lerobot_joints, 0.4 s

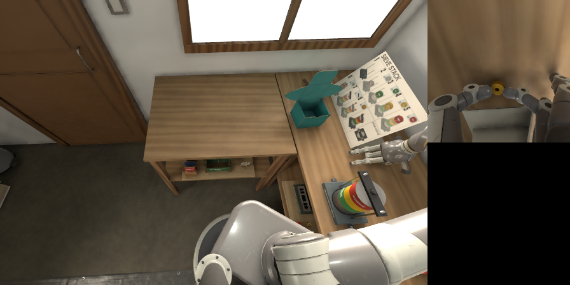R joints 49 79 49 61 -72 67 -133, 714 -309 20, 9 3 -100, -37 93 0, 20, tips 0 -25 158, 30 108 169, 0 18 159, -30 105 172. Torso joints 844. Base. Camera -4 190 875, 41 24 -88, 51 -86 0
{"j1.pos": 49.5, "j2.pos": 78.7, "j3.pos": 48.5, "j4.pos": 60.5, "j5.pos": -72.1, "j6.pos": 66.8, "j7.pos": -133.0, "grip.pos": 13, "thumb_x.pos": 0.0, "thumb_y.pos": -24.8, "thumb_z.pos": 157.8, "index_x.pos": 30.3, "index_y.pos": 107.8, "index_z.pos": 169.1, "middle_x.pos": 0.0, "middle_y.pos": 18.1, "middle_z.pos": 159.4, "ring_x.pos": -30.3, "ring_y.pos": 104.7, "ring_z.pos": 172.4, "t1.pos": 843.9, "forward.pos": 0.0, "left.pos": 0.0, "turn_left.pos": 0.0}

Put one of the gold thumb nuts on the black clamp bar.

{"j1.pos": 49.8, "j2.pos": 76.9, "j3.pos": 48.7, "j4.pos": 61.2, "j5.pos": -71.4, "j6.pos": 68.0, "j7.pos": -133.5, "grip.pos": 3, "thumb_x.pos": 0.0, "thumb_y.pos": -16.8, "thumb_z.pos": 154.8, "index_x.pos": 30.3, "index_y.pos": 96.2, "index_z.pos": 176.2, "middle_x.pos": 0.0, "middle_y.pos": 8.2, "middle_z.pos": 155.2, "ring_x.pos": -30.3, "ring_y.pos": 107.8, "ring_z.pos": 169.7, "t1.pos": 843.9, "forward.pos": -0.1, "left.pos": 0.0, "turn_left.pos": 0.0}
